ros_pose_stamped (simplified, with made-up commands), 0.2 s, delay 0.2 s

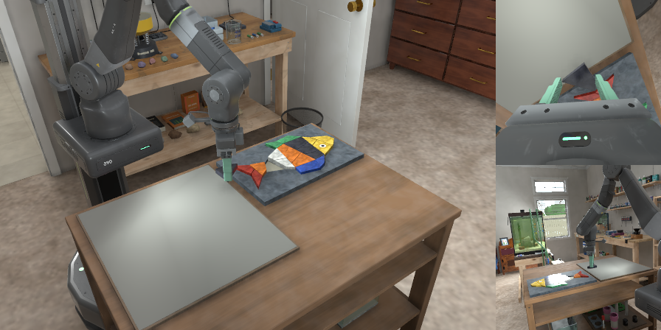R 534 117 74, 0 -1 -100, -81 58 0, 65. Base. Camera 1300 -426 719, -65 52 -56, 64 77 -3
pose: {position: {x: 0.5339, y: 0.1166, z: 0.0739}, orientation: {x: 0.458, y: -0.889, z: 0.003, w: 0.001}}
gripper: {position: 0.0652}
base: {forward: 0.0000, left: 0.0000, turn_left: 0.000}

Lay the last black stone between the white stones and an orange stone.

pose: {position: {x: 0.5454, y: 0.2006, z: 0.0724}, orientation: {x: 0.699, y: -0.715, z: 0.002, w: 0.001}}
gripper: {position: 0.0553}
base: {forward: 0.0000, left: 0.0002, turn_left: 0.000}
